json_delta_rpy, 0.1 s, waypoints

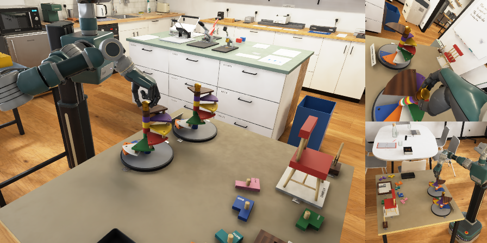R 408 -287 233, -1 0 -100, 96 30 -1, 27, tips 15 25 125, 23 68 126, 6 68 125, -10 40 66, -21 39 60. Base. Camera 702 -1095 623, -16 86 -48, 98 21 4

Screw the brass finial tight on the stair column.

{"arm": {"position": {"x": -0.6, "y": 0.4, "z": 0.4}, "rotation": {"roll": 0.4, "pitch": -0.7, "yaw": -0.6}, "grip": 0.10, "thumb": {"thumb_x": 0.0, "thumb_y": 5.0, "thumb_z": 0.0}, "index": {"index_x": 0.0, "index_y": -7.0, "index_z": 0.0}, "middle": {"middle_x": 0.0, "middle_y": -5.0, "middle_z": 0.0}, "ring": {"ring_x": -0.1, "ring_y": 0.0, "ring_z": -0.2}, "little": {"little_x": 0.3, "little_y": 0.0, "little_z": 0.0}}, "base": {"forward": 0.6, "left": 0.5, "turn_left": 0.0}}
